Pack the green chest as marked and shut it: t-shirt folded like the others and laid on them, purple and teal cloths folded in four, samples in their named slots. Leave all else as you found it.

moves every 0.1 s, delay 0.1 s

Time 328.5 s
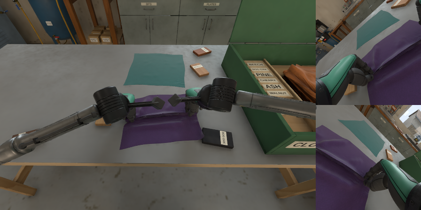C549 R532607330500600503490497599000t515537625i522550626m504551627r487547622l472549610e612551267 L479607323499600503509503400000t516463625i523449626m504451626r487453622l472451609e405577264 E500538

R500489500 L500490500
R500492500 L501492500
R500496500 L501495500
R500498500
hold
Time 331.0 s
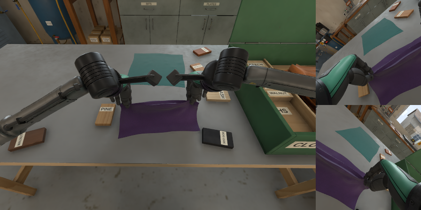C549 R531590330500600503492497600000t515538625i522550626m504550626r487547622l472549610e612544270 L477589326500600503507503400000t516463625i523449626m504452626r487453622l472451609e405572269 E500538

R498481503 L498481506501501500500
R498480504501501500500 L498481508501501500500
R498481506501502500500 L498481509501501500500
R498483506 L498483510501501500500
R499484507501501500500 L498486510501501500500
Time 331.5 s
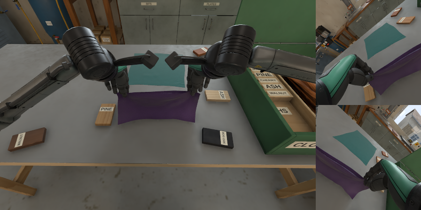C549 R530581332500600505494495600000t515538625i522550626m504550626r487547622l472549610e611541271 L476580329500600505506505400000t516463625i523449626m504452626r487453622l472451609e406568272 E500538

R499487507502501500500 L498489511502502500500
R499490508502501500500 L499492511
R499493509501501500500 L498494513502501500500
R499495511501502500500 L499494514502501500500
R499496514 L499496516
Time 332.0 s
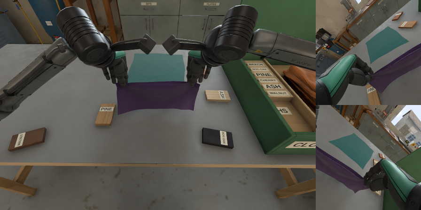C549 R529575336500600507496493600000t515538625i522550626m504550626r487547622l472549610e609539274 L475575335500600507503507400000t516463625i523449626m504452626r487453622l472451609e407566274 E500538

R499496516502501500500 L499496517501501500500
R499496516502501500500 L499497517501501500500
R500497515 L499497516502501500500
R500498513501501500500 L500499514
R500499512 L500499512501501500500
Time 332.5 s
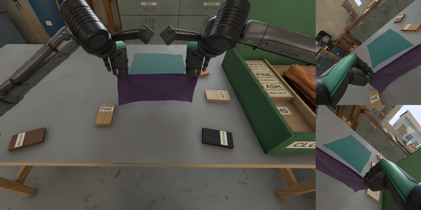C549 R529573344500600509498491600000t515538625i522550626m504550626r487547622l472549610e606539276 L475573343500600509502509400000t516463625i523449626m504452626r487453622l472451609e409565276 E500538

R500499509501501500500 L500500510
R500499507 L500499507501501500500
L500500504
hold
R500500500
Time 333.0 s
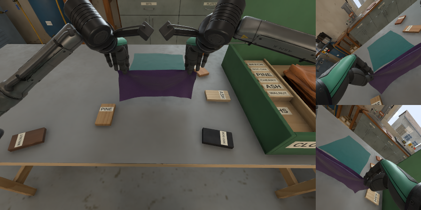C549 R529573348500600510499490600000t515538625i522550626m504550626r487547622l472549610e604539278 L475573348500599510500510401000t516463625i523449626m504452626r487453622l472451609e410564277 E500538

hold
R500500500
hold
hold
hold
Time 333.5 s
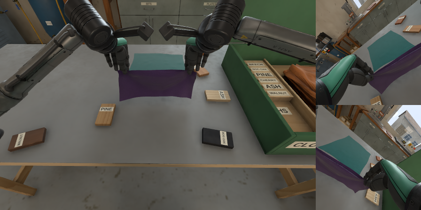C549 R529573348500600510500490600000t515538625i522550626m504550626r487547622l472549610e604539278 L475573348500599511500511401000t516463625i523449626m504452626r487453622l472451609e410564277 E500538

hold
hold
hold
R500502499 L500501499
R500504499501500500500 L500504499
R500507498 L500507498501500500500e496500497
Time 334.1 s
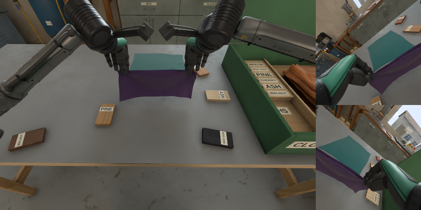C549 R529573348500600510500490600000t515538625i522550626m504550626r487547622l472549610e604539278 L475573348500599511500511401000t516463625i523449626m504452626r487453622l472451609e410564277 E500538

R500509497501500500500 L500509497
R500511496502500500500 L500510496502500500500
R500512495 L500512494
R500513493502500501500 L500513493502500500500
R500513491502500500500 L500513491502500500500
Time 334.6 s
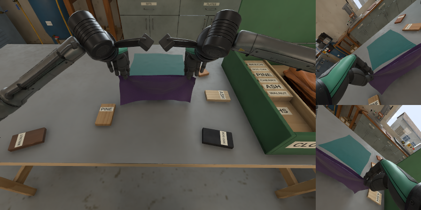C549 R529578347500599512500488599000t515538625i522550626m504550626r487547622l472549610e605541277 L475578347500599513501513401000t516463625i523449626m504452626r487453622l472451609e408566275 E500538

R500512488503500500500 L500512488503500500500
R500510485503500500500 L500510486503500500500
R500509483503500500500 L500509484503500500500
R501509482503500500500 L500508482503500500500
R500509482503500500500 L500508482503500500500
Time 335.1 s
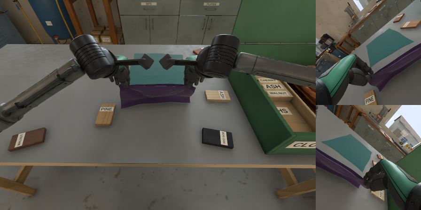C549 R529583341500599517500483599000t515538625i522550626m504550626r487547622l472549610e608544274 L475584341500599517501517401000t516463625i523449626m504452626r487453622l472451609e404569270 E500538

R501509483503500500500 L500509483503500500500
R500510484502500500500 L500511484502500500500
R500511485502500500500 L500511485502500500500
R500512486502500500500 L500512485502500500500
R500512486502500500500 L500512486503500500500
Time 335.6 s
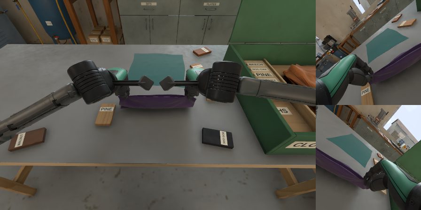C549 R529588333500598522500478598000t515538625i522550626m504550626r487547622l472549610e611547270 L475589333500598522501522402000t516463625i523449626m504451626r487453622l472451609e400572264 E500538

R500512486502500500500 L500512486
R500512485503500500500 L500512486502500500500
R500512485 L500512486502500500500e493501490
R501512486502500500500 L500513485503500501500e493501490
R500512486502500500500e503501497 L500512486503500501500
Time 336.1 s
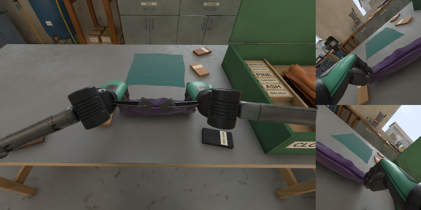C549 R529595326500597526500474597000t515538625i522550626m504550626r487547622l472549610e613550268 L475595326500597526501526403000t516463625i523449626m504451626r487453622l472451609e397574258 E500538

R499512486503500500500e501490502 L500512485503500500500
R499512486503500500500e496467512 L500512486
R499511486503499500500e487447520 L500512486502500500500
R499511486e478438524 L500511488502500500500
R502510488501501500500e474443521 L500510489503500500500
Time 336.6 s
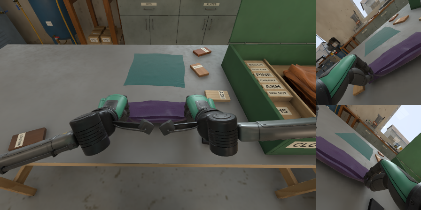C549 R528601319499595531499469595000t515538625i522550626m504550626r487547622l472549610e611540271 L475601319500595530501530405000t516463625i523449626m504451626r487453622l472451609e395575254 E500538

R503508491501501499500e473454517 L500508490
R504507493501501499500e474465513 L500507491501501500500
R503505494501500499500e476474510 L500504494501501500500
R502503496e482482507 L500503495501500500500
Re490492504 L500503497
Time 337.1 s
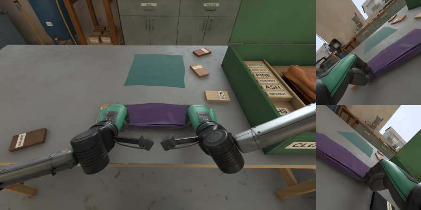C549 R529605315500594534499466594000t515538625i522550626m504550626r487547622l472549610e599518279 L475605315500594534500534406000t516462625i523449626m504451626r487453622l472451609e393576250 E500538

R500500499500501500500
hold
hold
hold
R500499499499500500500 L499500499499500500500
R500499498t501510496i499496498m500500498r500505501l499505501 L500500498t500489496i498504498m500499498r500495501l499495501
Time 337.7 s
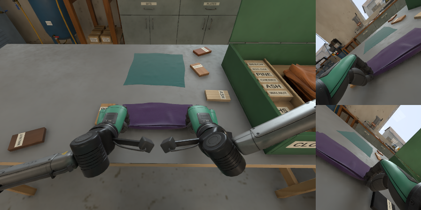C549 R529605314500594534500466594000t515538625i522550626m504550626r487547622l472549610e596516280 L475605314500594534500534406000t516462625i523449626m504452626r487453622l472451609e393576250 E500538

R500499497498500500500t501496499i500511501m500513500r499518502l498515501 L500499497498500500500t499504499i499488501m500487500r500489500l498485502
R500499497498500500500t500485500i499520500m500518500r500520500l499520500 L500499497498500500500t499515500i499482501m500475502r499479501l500479501
R500498497498500500500t500482500i499519500m500514499r500518499l501520499 L499498497498500500500t499519500i499481500m500480500r500479500
R500498497498499500500i500514499m500512499r501510498 L500498497498500500500t500514500i499488498m500488499r501486499
R500498497498500500500t500494500i500506500m500507500r500506499 L500498497498500500500t500506500i500495499r501494499l501494499
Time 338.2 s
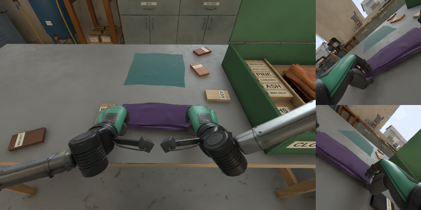C549 R529605313500595531500469595024t515527624i521567626m504565626r487566622l471569610e597515279 L475605313500595531500531405026t515473625i521433627m504431627r487434623l471431610e393576250 E500538

R500499497498500500500i500502500 L501499497498500500500
R500499497498500500500r500502500 L500499497498500500500r500499500
R500499497497500500500 L500499497498500500500
R500499497 L500498497497500500500
R500499497498500500500 L500498497
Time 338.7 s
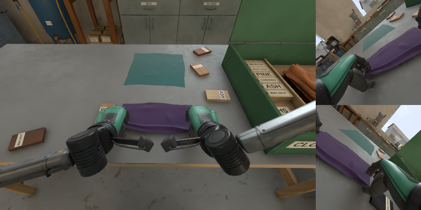C549 R529604311500596527500473596037t515521624i521573626m504572625r487573621l472575609e598514278 L475604311500596528500528404036t515479625i521428626m504428625r488427622l472425609e393576250 E500538

R500498497498500500500 L500498497498500500500
R500498497498500500500e506503497 L500499497498500500500
hold
R500500499499500500500 L500500499
hold
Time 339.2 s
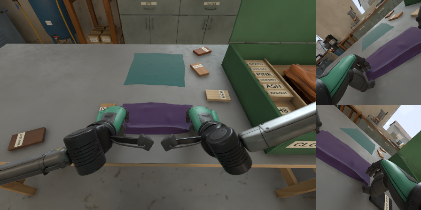C549 R529604310500597524500476597037t515521624i521573626m504572625r487573621l472575609e600515277 L475604310500597524500524403036t515479625i521428626m504428625r488427622l472425609e393576250 E500538

hold
hold
R501496500498500500500 L500496499498500500500
R500491499497500500500e510498493 L501491499496500500500
R500485498495500500500e516502488 L501485500495500500500
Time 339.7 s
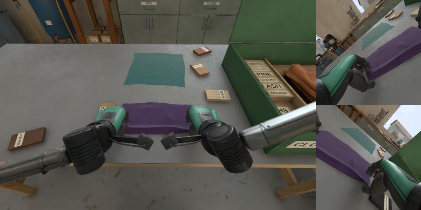C549 R529603310500597522500478597037t515521624i521573626m504572625r487573621l472575609e600514276 L475603309500597523500523403036t515479625i521428626m504428625r488427622l472425609e393575251 E500538

R499483497494500500500e517505488 L501483500494500500500e504495511
R500483498493500500500e517504487 L500483499493500500500
R499481499493500500500e511497489 L500480499493500500500
R500487498493500500500 L500486497493500500500
R500486500495500500500 L500486498496500500500
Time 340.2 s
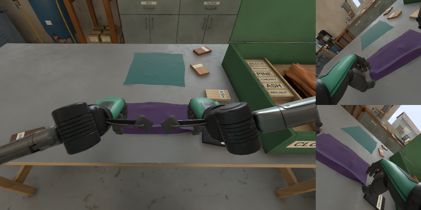C549 R529595308500599512500488599037t515521624i521573626m504572625r487573621l472575609e607515271 L475595308500599512500512401036t515479625i521428626m504428625r488427622l472425609e395574256 E500538

L499493498
R500497500 L500497499499500500500
hold
hold
hold
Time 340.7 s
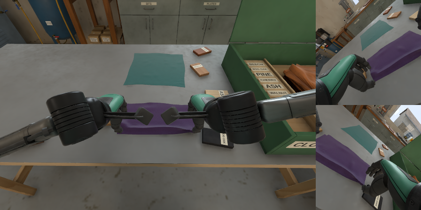C549 R529592308500600508500492600037t515521624i521573626m504572625r487573621l472575609e608513269 L475592308500600509500509400036t515479625i521428626m504428625r488427622l472425609e396573258 E500538

R499499500500501500500t500495500i500505500m500506500r500505500l500506500 L497497502t500505500i500495500m500495500r500495500l500495500
R498497502500503500500t500494500i500507500m500507500r500507500l500507500 L494495504t500507500i500493500m500493500r500493500l500493500
R497496503500505500500t500494500 L490492506499500500500t500506500
R496495504499506500500 L487491507
R495495505499508500500 L484488509499500500500
R495494506499509500500 L481486510498500500500
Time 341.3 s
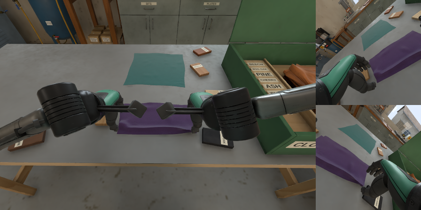C549 R528591309500600508506492600049t515515624i521579626m504579626r487580621l472581609e606512271 L472590310500600508500508400049t515485625i521421626m504421625r488421622l472419609e394571257 E500538

R494493507499511500500 L478484512498500500500
R492493507499512500500 L477483514498500500500
R491493508499513500500 L476483514498500500500
R491494508499513500500 L477482514498500500500
R492495508499513500500 L477483515498500500500
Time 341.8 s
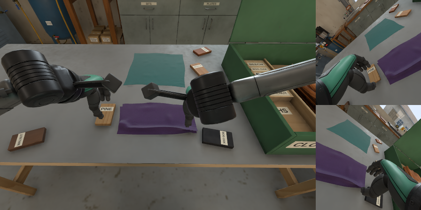C549 R525588312501600506525494597050t515514624i521579626m504579626r487580621l472582609e598510277 L461582316500600504500504400050t515486625i521421626m504421625r488420622l472419609e388564254 E500538

R492496508499513500500 L479484515498500500500
R491497508499514500500 L480486514498500500500
R491497507499514500500 L482487514498500500500e496489500
R491499507500515500500 L482488514
R491500507500516500500 L483489514
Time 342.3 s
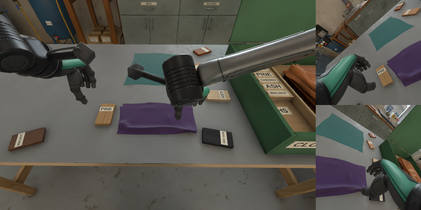C549 R520586316502600503547496588050t515514624i521579626m504579626r487580621l472582609e588510282 L451575323500600501500501400050t515486625i521421626m504421625r488420622l472419609e385559253 E500538

R490501506500517500500e474501510 L484490514
R490500506500518500500 L485490514
R490501506501518500500 L485490513
R489502506500518500500 L485490513
R489503506500518500500 L486490513
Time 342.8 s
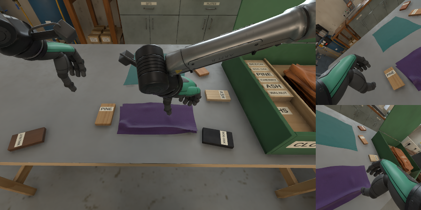C549 R516586319502600502571497571050t515514624i521579626m504579626r487580621l472582609e576511287 L443569330500600500500500400050t515486625i521421626m504421625r488420622l472419609e385556253 E500538

R489503506500518499500 L487491513
R489505506500517499500 L487491513
R489505506501517500500 L487492513
R489506506501518500500 L488492513
R489506505501518500500 L490493513
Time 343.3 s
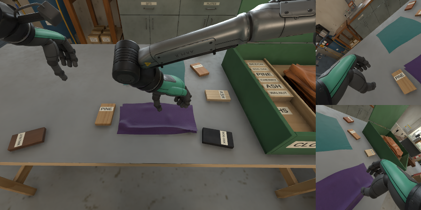C549 R510589322504600501589496546050t515514624i521579626m504579626r487580621l472582609e564515291 L436565337500600500500500400050t515486625i521421626m504421625r488420622l472419609e385555255 E500538

R488507504500517500500 L490494513500500501500
R489507505500517500500 L491495512
R490507505500515500500e479506500 L492495511
R491507504500514500500 L494497510
R491506503501511500500 L495497508
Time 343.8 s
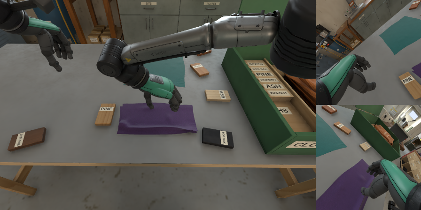C549 R505592325504600500598496517050t515514624i521579626m504579626r487580621l472582609e553521292 L431562343500600500500500400050t515486625i521421626m504421625r488420622l472419609e387554258 E500538

R493506501501510500500e490513501 L497498506
R495504502500507500500e495513501 L498498505
R497503501500505500500e497511501 L499499504
R498502501500503501500e499507501
hold
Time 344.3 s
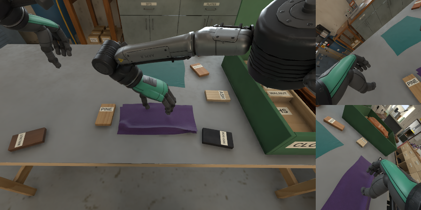C549 R501595326504600499600496502050t515514624i521579626m504579626r487580621l472582609e547526292 L429561347500600500500500400050t515486625i521421626m504421625r488420622l472419609e388554260 E500538

R500500499500500500500
hold
hold
R500503500 L500500500
R500507500e501509501
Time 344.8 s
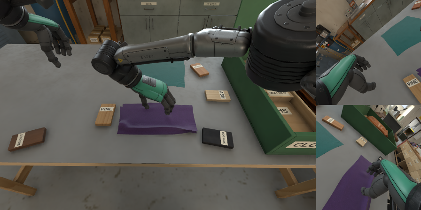C549 R501595326504600500600496501050t515514624i521579626m504579626r487580621l472582609e547527293 L429561347499600500500500400050t515486625i521421626m504421625r488420622l472419609e388554260 E500538

R499511500e501515501
R499513500e501516501
R499515499e499515501
R499516499e499515501
R499515499e499514500
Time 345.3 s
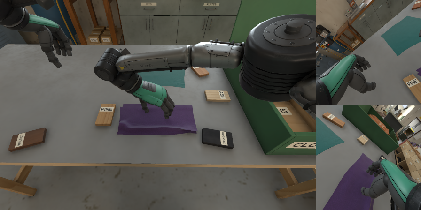C549 R501601326504600500600496501050t515514624i521579626m504579626r487580621l472582609e547533293 L429562347499600500500500400050t515486625i521421626m504421625r488420622l472419609e388554260 E500538

R499514500e498514500
R499512499e499513499
R499510499e501512499
hold
hold
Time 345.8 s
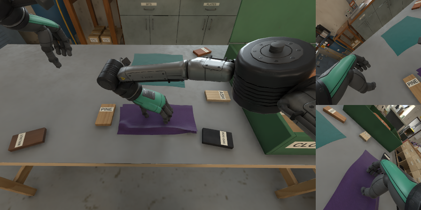C549 R500608326504600500600496501050t514515624i521579626m504579626r487580621l472582609e547540293 L429561347499600500500500400050t515486625i521421626m504421625r488420622l472419609e388554260 E500538

hold
R499502500t500503500i500497500m500497500r500497500l500498500
R498502500t500505500i500495500m500495500r500495500l500496500e497507499
R497502500i500495500m500495500e497509499
R497502500t501504500i500495500m500495500r500495500l500496500e497508499
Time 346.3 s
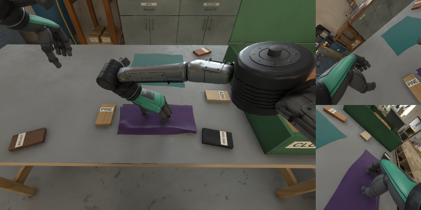C549 R500608326503600500600497500044t514517624i521576626m504576626r487576621l472579609e547541293 L429562347499600500500500400050t515486625i521421626m504421625r488420622l472419609e388555260 E500538

R497502500t501504500i500494500m500495500r500495500l500496500
R497502499i500494500m500495500r500495500l500496500
R496502499t501503501i500494500m500495500r500495500l500496500
R496502500t500503501i500494500m500494500r500495500l500496500
R497502500t500503501i500494500m500494500r500495500l500495500
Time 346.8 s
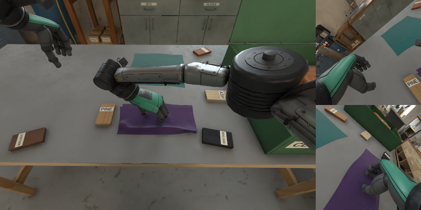C549 R498608326503600500600497500029t515524624i521567626m504568626r487569621l472573609e545543293 L429561347499600500500500400050t515486625i521421626m504421625r488420622l472419609e388554260 E500538

R497502500t500503500i500494500m500494500r500495500l500495500
R497502500t501504500i500494500m500494500r500495500l500495500
R496502500t500504500i500494500m500494500r500495500l500494500
R497502500t500503501i500494500m500494500r500495500l500494500
R497502500t501503500i500494499m500494499r500495500l501494500
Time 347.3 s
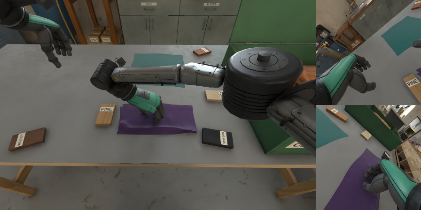C549 R496608326503600500600497500012t514531624i521558626m504559626r487561621l472565609e543543292 L429561347499600500500500400050t515486625i521421626m504421625r488420622l472419609e388554260 E500538

R497502500t501504500i500493499m500494499r500495500l501494500
R497502500t501504500i500494500m500495500r500495500l500494500
R497502500m500496500r500495500l500494500
R497502500t500503500i500495499m500495500r500495500l500494500
Rt500504501m500495500r500495500l500494500
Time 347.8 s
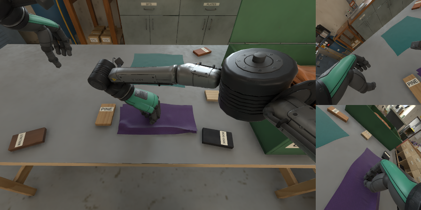C549 R494608326504600500600496500000t515537624i521550626m504551625r487553622l472555610e541543292 L429561347499600500500500400050t515486625i521421626m504421625r488420622l472419609e388554260 E500538

R499501500r500495500l500494500
Rt501504500r500496500
Rt501507499
R500502499
hold
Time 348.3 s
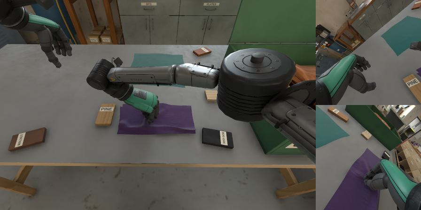C549 R494608326504600500600496500000t514540625i521550626m504547626r487547622l472549610e541543292 L429561347499600500500500400050t515486625i521421626m504421625r488420622l472419609e388554260 E500538

hold
Rt501509497i499494498m500497499
Rt502515494i499491496m500495497
R501501500t502516493i499490496
R501498500
R502493500t502514495
